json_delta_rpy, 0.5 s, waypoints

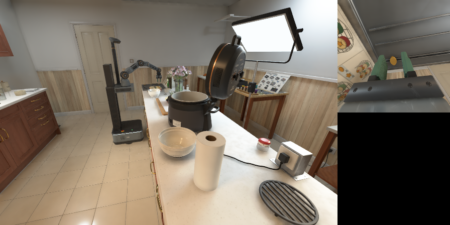R 620 149 71, -1 0 -100, -100 2 1, 36. Base. Camera 204 -2320 545, 21 89 -40, 97 -24 -1

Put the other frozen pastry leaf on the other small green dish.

{"arm": {"position": {"x": 10.0, "y": 44.4, "z": -10.8}, "rotation": {"roll": 0.0, "pitch": -0.5, "yaw": 1.1}}, "base": {"forward": 0.3, "left": 0.0, "turn_left": 0.0}}
